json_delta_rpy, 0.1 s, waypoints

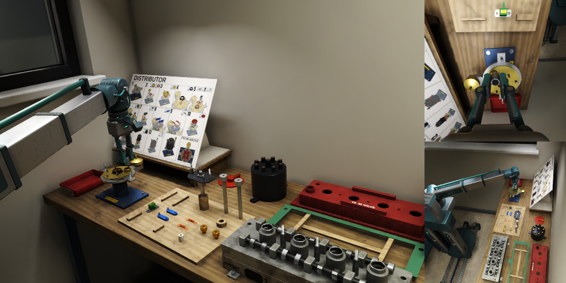R 340 -721 153, 0 0 -100, 2 100 0, 16. Base. Camera -609 -66 587, 62 -71 -34, -77 -63 -8

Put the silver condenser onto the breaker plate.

{"arm": {"position": {"x": 15.5, "y": -4.7, "z": -11.5}, "rotation": {"roll": 0.0, "pitch": 0.0, "yaw": 1.2}, "grip": 0.10}, "base": {"forward": -0.8, "left": 0.0, "turn_left": 0.0}}
